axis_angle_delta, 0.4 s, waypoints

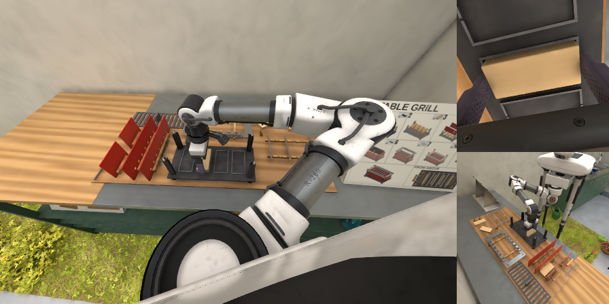R 587 -23 57, 0 0 -100, -95 32 0, 98. Base. Head -16 53. Camera 241 -21 536, 58 -17 -80, -28 -96 0

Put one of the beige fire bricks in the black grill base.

position: 0.0 0.0 0.1; gripper: 11.0
base: 0.0 0.0 0.0
head: 0.1 -0.1
